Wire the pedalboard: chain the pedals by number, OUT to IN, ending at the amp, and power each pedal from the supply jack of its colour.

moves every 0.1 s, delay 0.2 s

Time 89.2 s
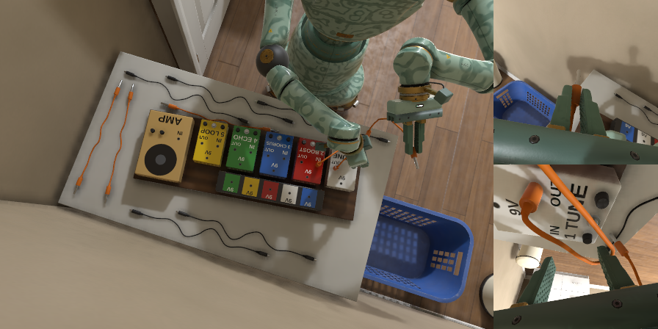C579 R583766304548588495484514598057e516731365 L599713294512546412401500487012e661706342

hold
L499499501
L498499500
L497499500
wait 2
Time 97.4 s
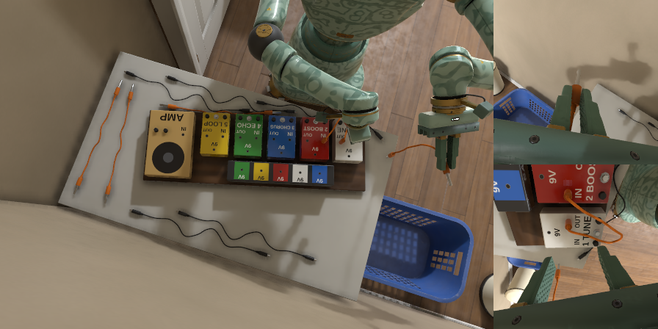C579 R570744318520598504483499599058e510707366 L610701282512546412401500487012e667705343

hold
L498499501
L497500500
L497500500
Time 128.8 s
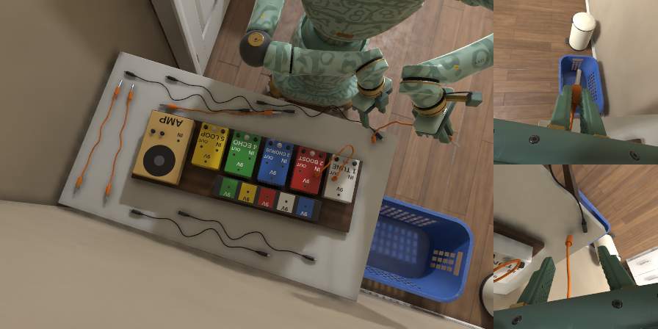C579 R593761329533586462576499565058e505719367 L622717304560570462447500415012e653670357

hold
hold
hold
R501509494495501494500 L500497501
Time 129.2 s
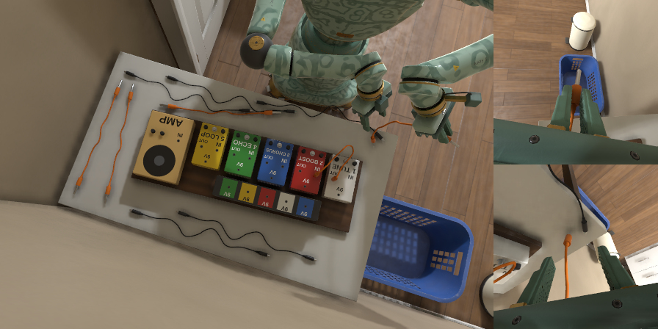C579 R593762328534586462575500566058e505719367 L622717304560570462447500415012e653670357

R503518488490501488500 L500496501
R503522486488500485500 L499495500
R502520487489500486500 L500495500
R501512493493500491500 L500497501
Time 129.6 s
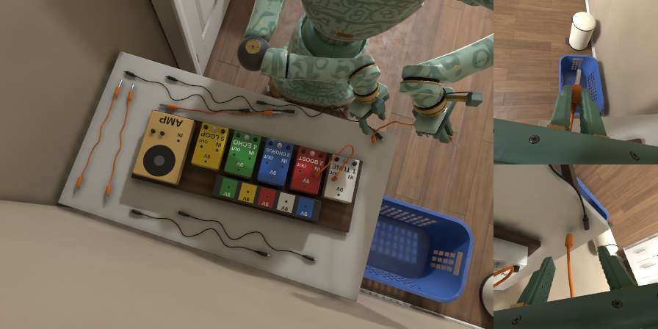C579 R594767325543577453576498565058e500732370 L622716304560570462447500415012e653669357

R501503498
hold
hold
hold
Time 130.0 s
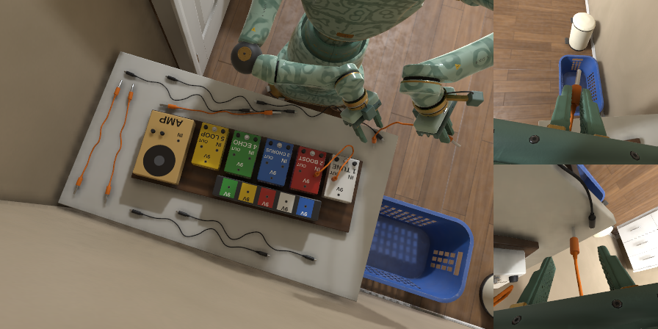C579 R595772322550568447575495566058e498738372 L622715304560570462447500415012e653669357

hold
R502508498499500497500
R504516496499500495482
R505514496
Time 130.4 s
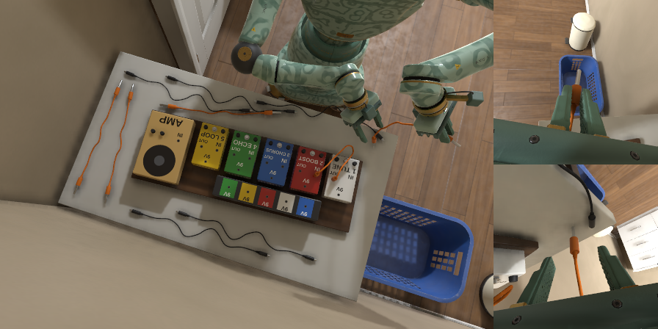C579 R595772322551568447575495566058e498740373 L622715304560570462447500415012e653669357

R504506497500500499460
R502502499500500500460
hold
hold
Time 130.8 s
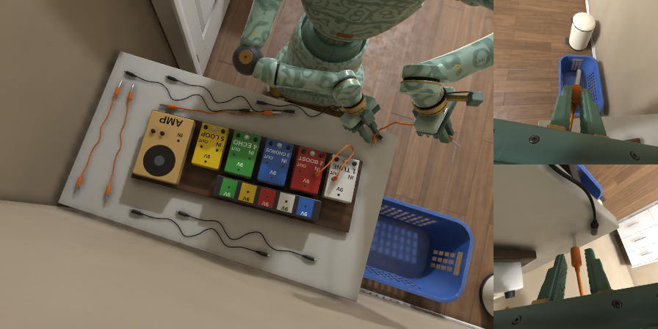C579 R597777320554566447575492566013e499744374 L622715304560570462447500415012e653669357

R499497501 L498499501501500502500
R494482501502499502500 L484500501506500511500
R489464500502498503500 L468500501512499520500
R486456500503497504500 L460500501514498524500
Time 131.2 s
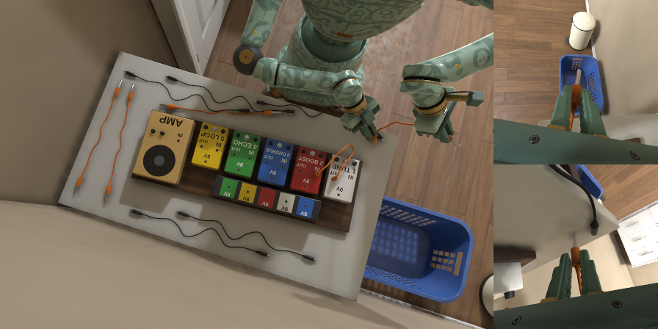C579 R596776320553566447575492566013e498741373 L621715305558573464447500415012e653670357

R485456501503497504500 L459500501514498525500
R484457501503497504500 L460501501514498525500
R480459500503497504500 L461500501513496525500
R472460499503497505500 L462499501511492524500
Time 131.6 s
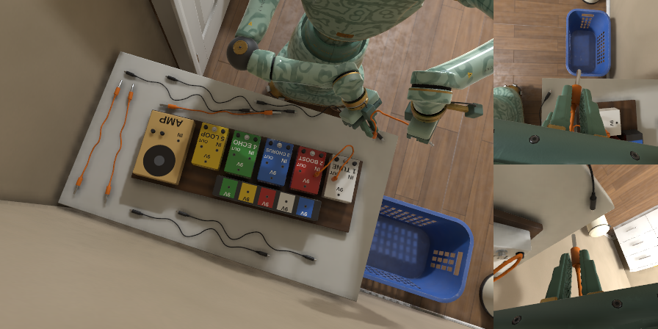C579 R590757320552571452573494568013e494725372 L604715305529594483450500414012e646674353

R464463499502497505500 L462499501510489522500e489517491
R456465498502496505500 L463498502508485521500e494522489
R449467498503496506500 L464498502506482521500e499523487
R445469498503496506500 L466498501505480520500e504522489
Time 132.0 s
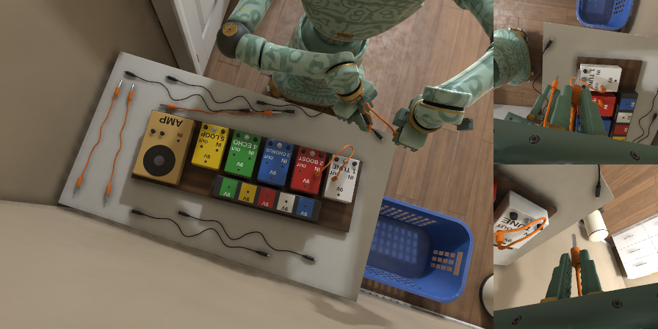C579 R576740320549576457570496572013e485713376 L587715305496600502462500407012e641681349

R444469497503496506500 L467497501504480520500e508517491
R443469497503496507500 L465497501502480521500e513515493
R444468497503496507500 L465496501500480521500
R445469498503496506500 L466497501498480520500
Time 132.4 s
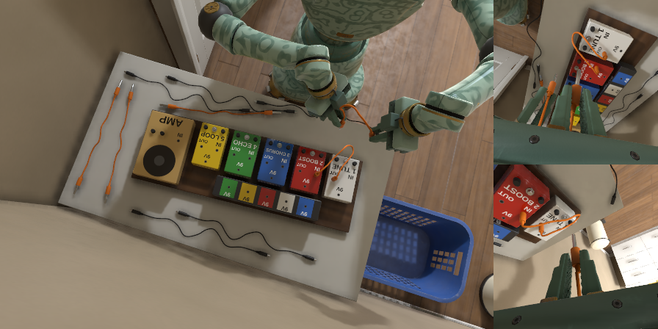C579 R552726319545582464565497576013e476705385 L572715306465594503492500400012e644689345

R447472498502496506500 L468497501497481519500
R466483498501498504500 L480497501498489512500
L493498501499496505500
hold
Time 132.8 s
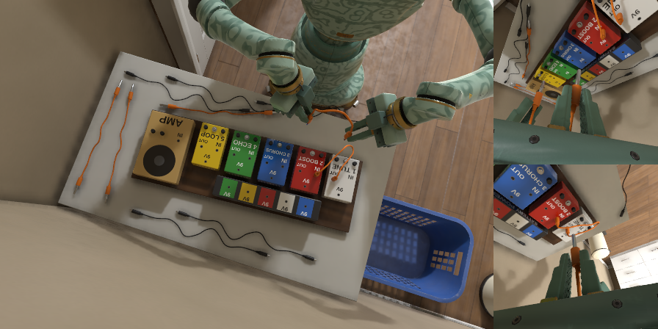C579 R529714319541586470560500580013e473699390 L557714306442580488520500402012e650693344

hold
hold
hold
R493500478 L484501486500493499500
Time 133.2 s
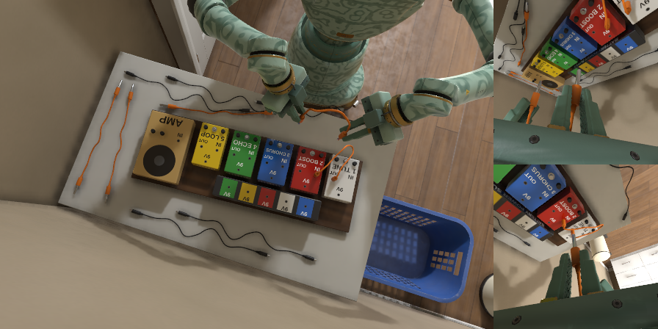C579 R529713319540587470560500580013e473699390 L557713306440579486522500402012e650694344

R486502456 L468503472501486498500
R485511454 L464511470501486498500
R489519463 L471519477500488499500
R496530476 L481529486499491500500
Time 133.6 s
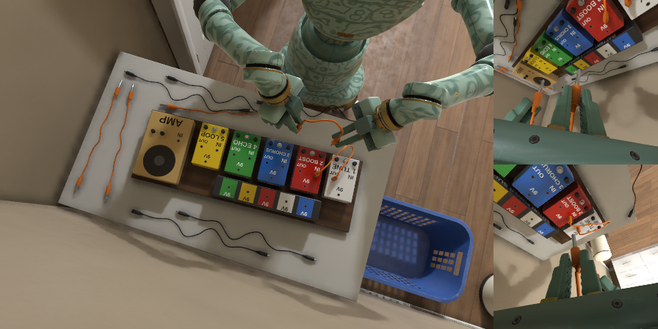C579 R524714307540587471560499580013e481700382 L548715298444581481534501406012e634693345

R499541486 L488541492499495500500
R501549493500500501500 L492550496500498500500e501522494
R502552497 L495554499500499500500e504523493
R503550500 L497551501e507524495
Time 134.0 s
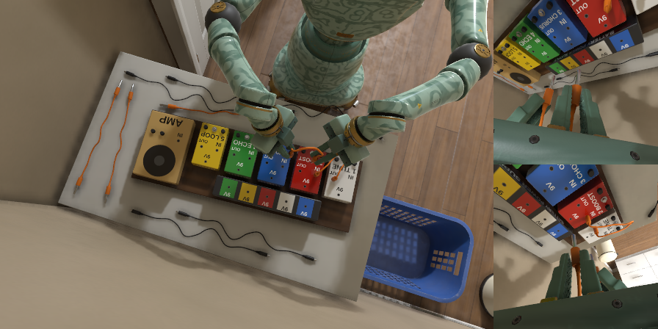C579 R522730297540587470560500580013e482709379 L540730293447581475544500410012e629701344

R502546500 L498547501
R501542500 L499542501
R501535501 L499535501500500501500
R501520501 L500520501
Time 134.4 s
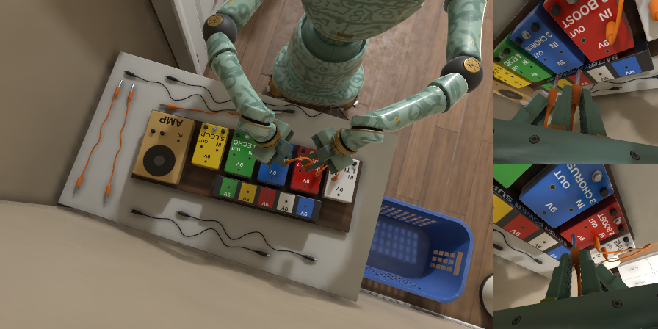C579 R523752297539587471560500580013e480721380 L538752293447581474544500410012e630711342

R501506501500500501500
hold
R500498501
hold
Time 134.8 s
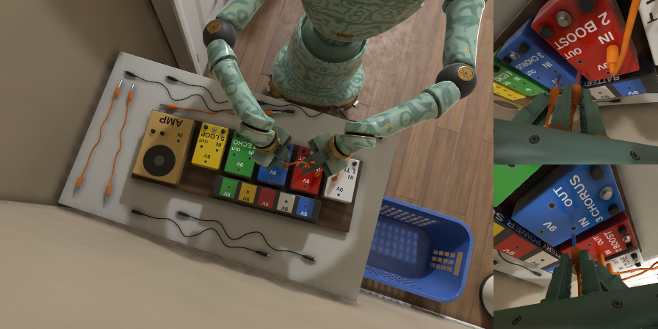C579 R523759297539588471560500580013e480724380 L538760293446580474544501410012e631714342

R499499501 L500500501
R499500503 L501502502
R498501505 L502503502
R497501506 L503503502
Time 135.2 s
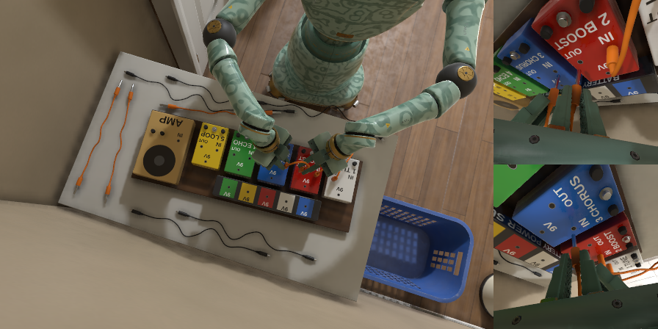C579 R523759297538588471560500580013e479724381 L538761293446580474544501410012e631715342

R498502505 L502503502
R500504502 L501504501
R500505501 L501505500
R500505501 L501505500
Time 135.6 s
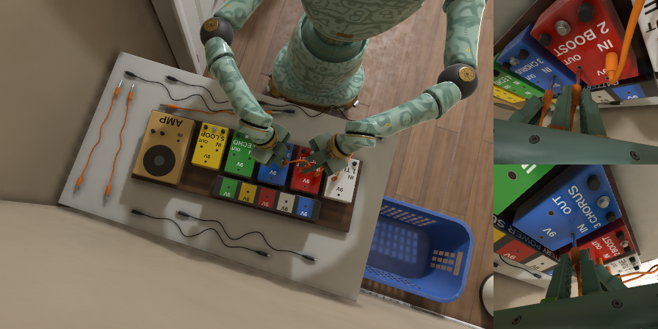C579 R522761299538588471560500580013e478725382 L539762294446580474544501410012e632716341

R500506501 L500505501
R501506500 L500508500
R501505500 L500507499
R500505501 L500505500
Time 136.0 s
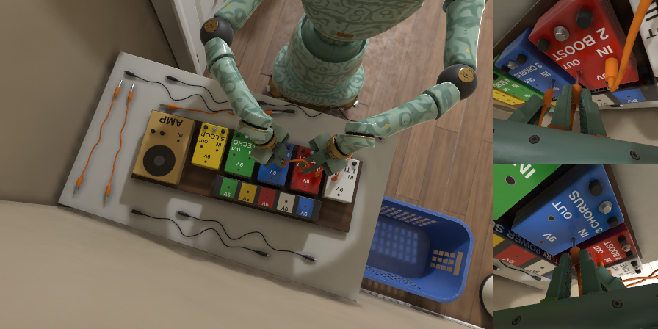C579 R522763299538588471560500580013e478726382 L539765294446581475544501410013e632717341

R500507501 L500506500
R500509500 L500508500
R500510500501500500500 L500509499
R500509501 L500508499
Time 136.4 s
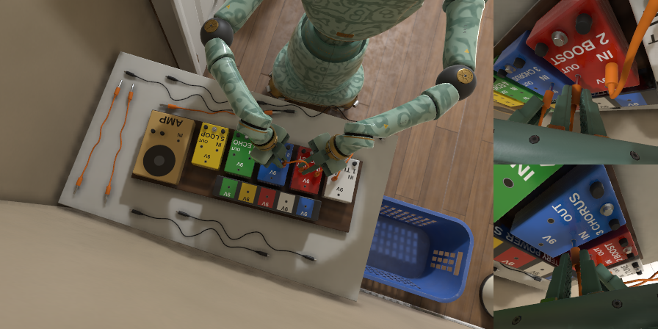C579 R522765299539587470560501580013e478728383 L539767294446580474544501410013e632718341

R500509501 L500509499
R500512500 L500511499
R501514500 L500513499
R500516500 L500515499
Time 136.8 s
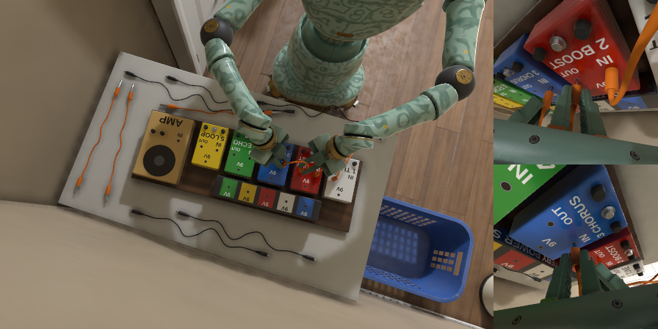C579 R522766299539586469560501580013e477729383 L539767294445579474544501410013e633719341

R500518500 L500517499
R500520500 L500519499
hold
hold
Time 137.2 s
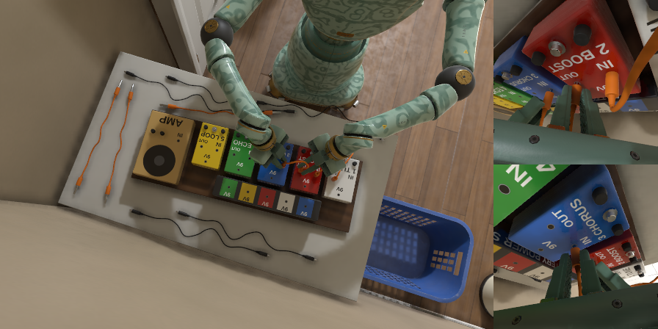C579 R522768299540586469561501580013e477730383 L539770294445579474544501410013e633721341

R500509501
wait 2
R500505502 L501505499
R500501503502500502515 L501501500501500498515
R500500503 L501500500
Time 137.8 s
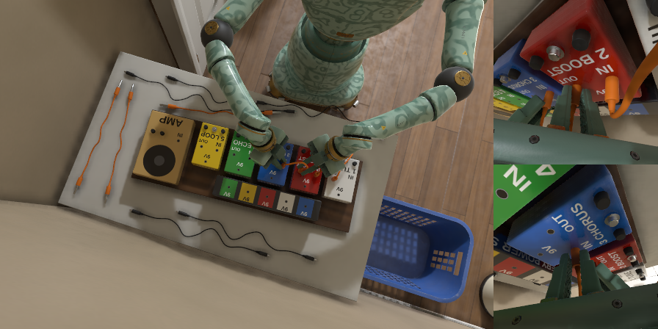C579 R522769299539587469561501580013e477730383 L539770294445579474544501410013e633721341

L500498501
R500498501501499500500
R499497501 L501496501500500499500e499493501
R496479503 L504478502501500498500e502482500
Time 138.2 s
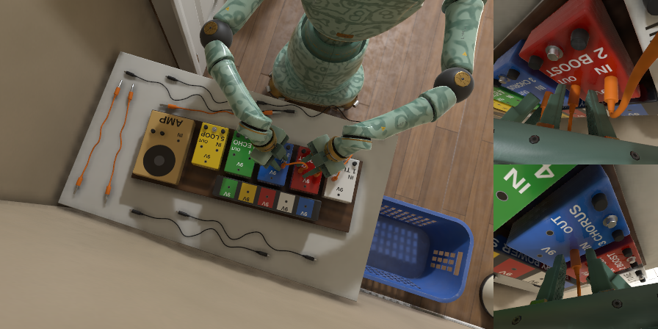C579 R522769300539588471560500580028e477730383 L539770294446580474544501410028e632720341

R493457505 L508456505501500497500e505472500
R493446506500500501500 L509444506502500496500e503467503
R495444505 L508443505503500495500e494466505
R496449503501499501500 L506447505504501493500
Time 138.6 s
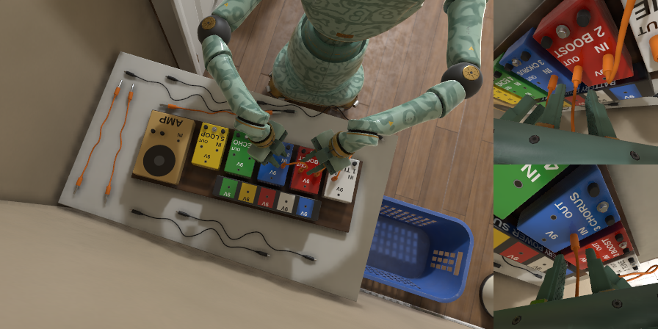C579 R520753301538588471560500580028e476721384 L542754295450583476544500410028e634709342

R496453502502497502530 L506451505504503492530
R497464503503493504500 L509461507504506490500
R496475503503489506500 L514473509505508488500
R495487501504485507500 L518486511506512485500
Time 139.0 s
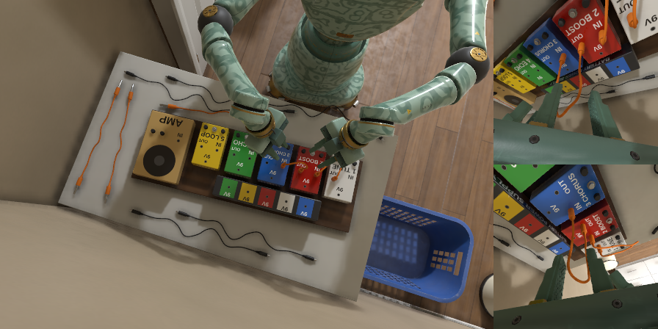C579 R518733302537590475556500583057e480709381 L545733297459590483540500408058e627697346

R494496501504482509500 L521496513506515482500
R493501501503481511500 L522501514505516481500
R493503502503480511500 L523503515504517480500
R494503502503479511500 L524503515502517480500
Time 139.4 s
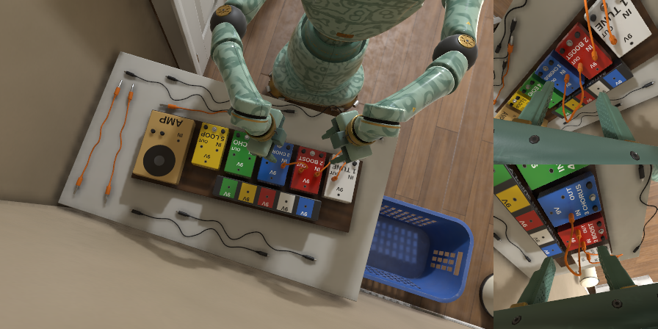C579 R515729303530595489533500595058e489703375 L554729302481598497521501402058e617694350

R494503501501479512500 L524503514501517480500
R494502501500480512500 L525504513500517479500
R493502502500480512500 L524503514499517479500
R493503501499480512500 L523503514497516479500
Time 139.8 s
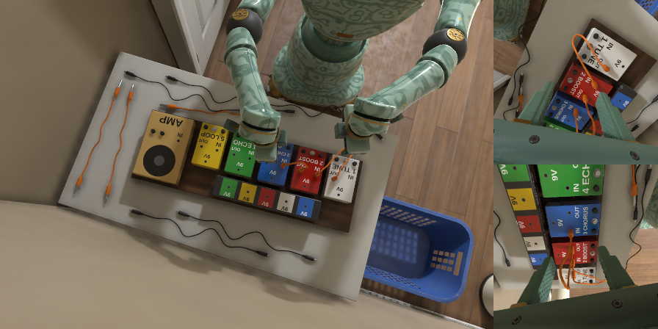C579 R512731303515599500501500600058e498700371 L564730308510599499494500400058e613693353

R494503501497480511500 L524503514496516479500
R494502501496479511500 L524503514495517480500e514483501
R494501501496480510500 L522503514495516481500e512478505
R496501502498488506500 L515502509496510488500e507485504
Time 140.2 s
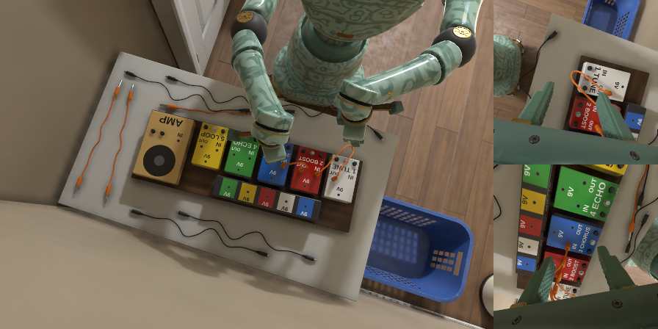C579 R509732303498600499469500595058e498702371 L574731313538592487469499405058e618688352

R499501501499496503500 L506501503499503495500
hold
L500500501
hold
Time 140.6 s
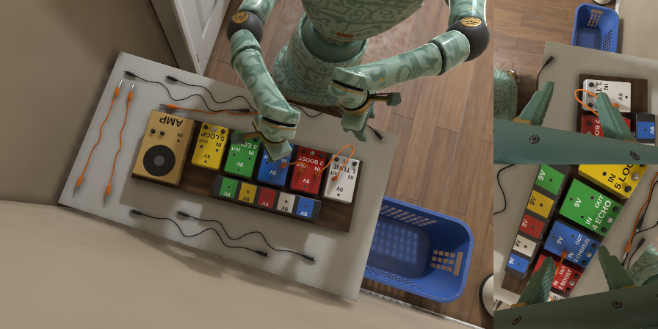C579 R508733303491600497459500591058e497703371 L578731315546586480461500408058e620684353

hold
B500498498
B503492494
B506483487
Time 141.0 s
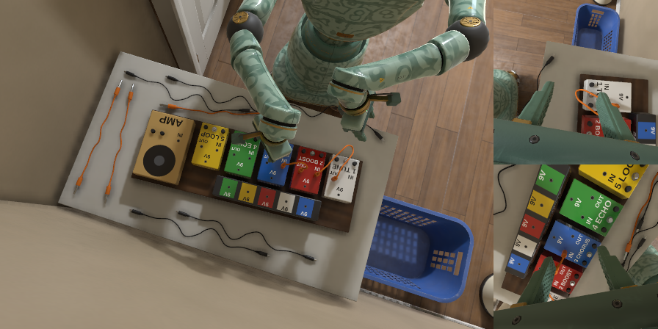C579 R508732304491600497459500591058e496703372 L578731315546587480461500408058e619684353

B510473480
B512466475
R498500501500500499500 B514461471
B514458469
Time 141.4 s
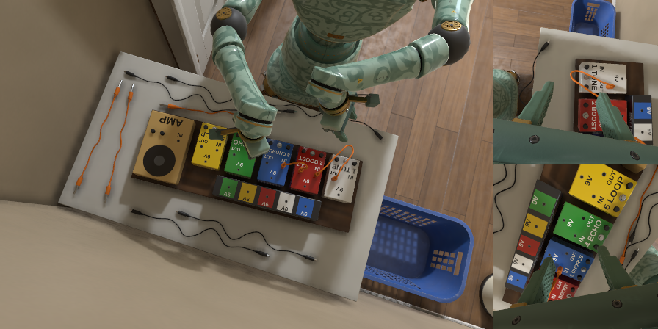C579 R488732307491600497464500593058e480703375 L558732315545587478455500410058e602684350

B514457469
B514459470
B513463472
B511469477
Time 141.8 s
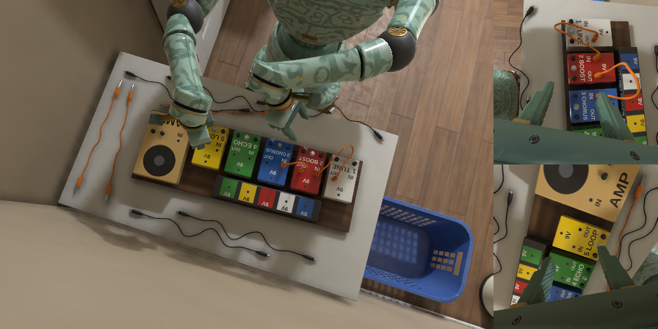C579 R454732316492600498473500596058e454703384 L525731317543586474447500415058e572684348

B508477483
B505487490
hold
hold
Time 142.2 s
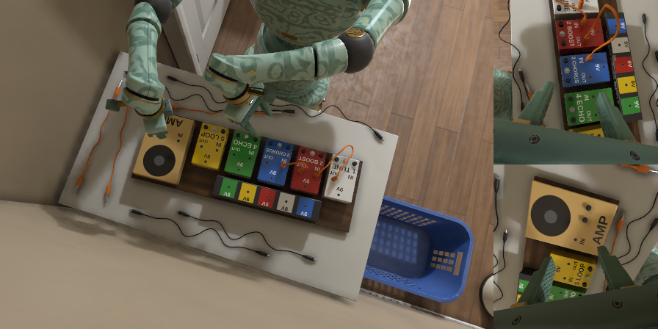C579 R436733322492600498479500598058e439703391 L506731319542586471443500418058e555684348

hold
hold
hold
hold
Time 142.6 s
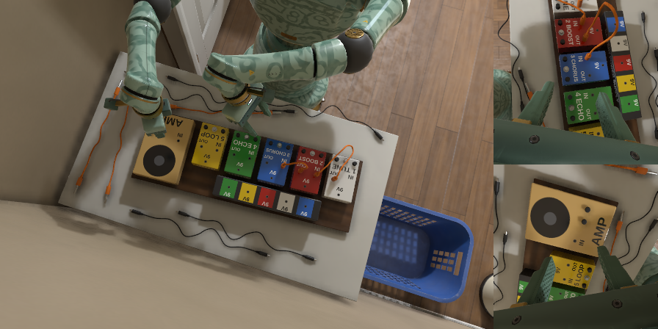C579 R436732322492600498479500598058e439703390 L507731319541586471443500418058e555684347

hold
R504505514499500504500 L505518515497500496500
R508513528498500507500 L509538528494500492500
R510516535498500507500 L510544534493500490500
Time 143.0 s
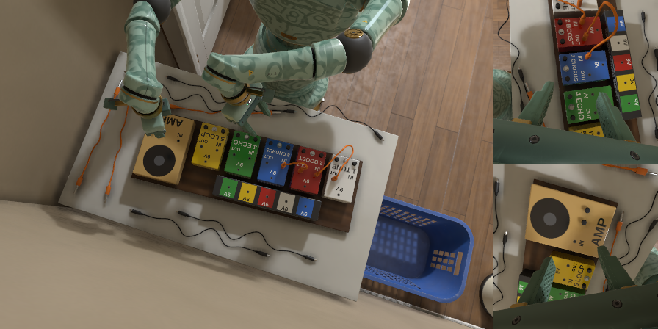C579 R437733324489599498479500598058e436704393 L508735321543585470443500418058e556684347

R511516535499500507500 L511544534493500490500
R511516534499500508500 L511545533494500490500
R510515532499500507500 L510544531494499491500e478519508
R508513527499500505500 L508543526495499493500
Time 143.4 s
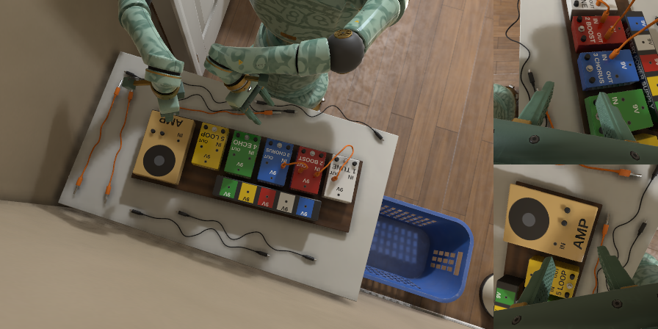C579 R442740338477597494479500598058e424706404 L513755336555574461442500418058e550688350

R506510521500500504500 L506542520497500494500
R505506513500500503500 L504541513498500496500
R503503507500500502500 L502538507
L501523503500500500500
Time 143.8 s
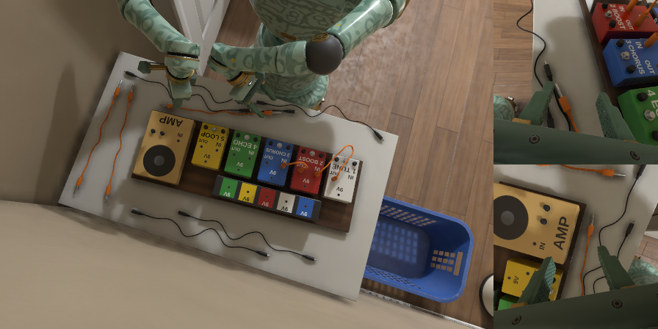C579 R445745347470595493478501598058e420706409 L516774345562566457443500418058e541699353

L501507501
hold
hold
hold
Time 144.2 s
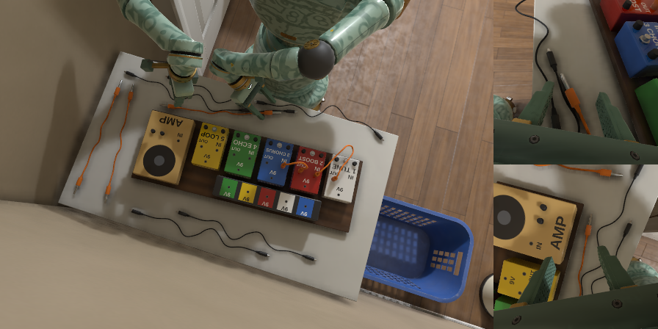C579 R445745348470595493478500598058e420706409 L516780345562565456442500418058e540704352

hold
L500500500
hold
R500499501
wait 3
L502500500501493501500e504506495
L503500500501486503500e506509492
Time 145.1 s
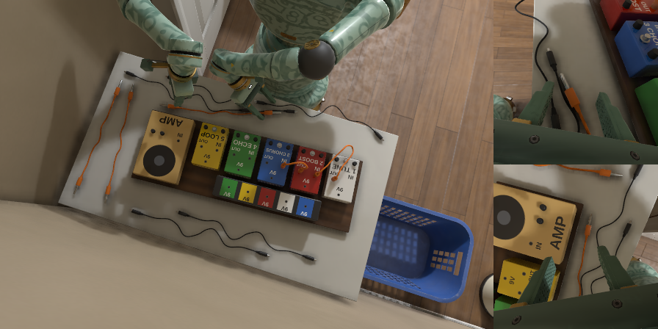C579 R445745348470595493478500598058e420706409 L516780345562565457442500418058e540704352

L503501499501483504500
L503501500502483503500
L503501500502484503500
L503501500501485503500e507504493
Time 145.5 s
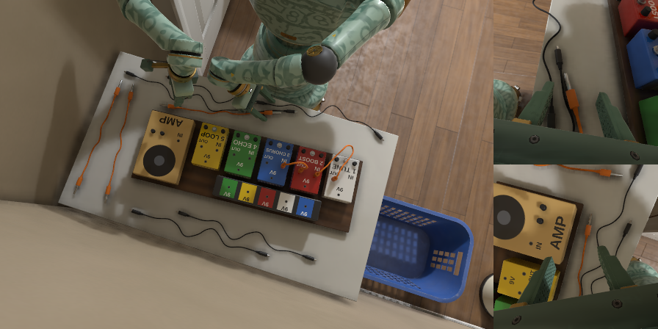C579 R445745348470595493478500598058e420706409 L517780345567569474463500407058e542706350

L502500500500490502500
L501500500500497501500
hold
hold
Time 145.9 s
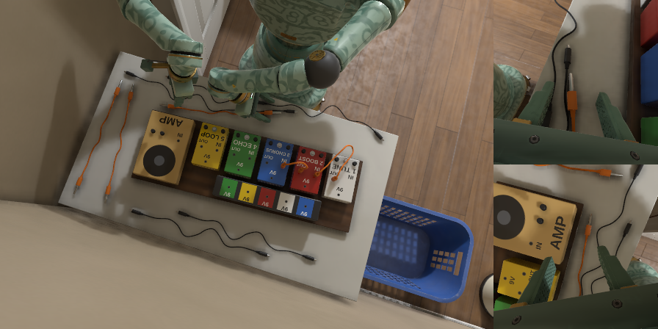C579 R445745348470595493478500598058e420706409 L518781345568571484477500403058e544707348

L500500500500500500471
L500502500
L501504500
L501505500
